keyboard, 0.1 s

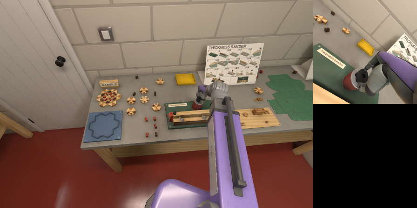R 273 705 582, 0 100 0, -8 0 100, 14, tips 12 19 122, 15 64 122, 7 32 75, -8 29 69, -16 30 59. Base. Camera 828, 0 80 60, 100 0 0

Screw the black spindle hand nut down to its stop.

> e3 x14
